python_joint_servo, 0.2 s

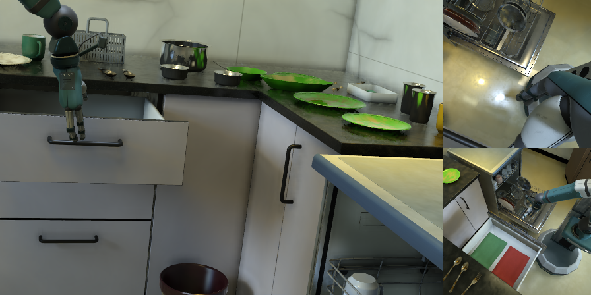R joints 77 4 128 38 120, 178 -403 854, 61 -30 -74, -74 12 -66, 96, tips 15 -13 123, 21 101 126, 4 106 125. Torso joints 469. Camera -1393 -274 1232, 92 -29 -26, -26 -96 12
arm.servo_j([1.339, 0.068, 2.230, 0.672, 2.087])
arm.gripper.move(0.096)
arm.move_thumb(0.015, -0.013, 0.123)
arm.move_index(0.021, 0.101, 0.126)
arm.move_middle(0.004, 0.106, 0.125)
torso.move(0.469)

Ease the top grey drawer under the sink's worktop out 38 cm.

finish()
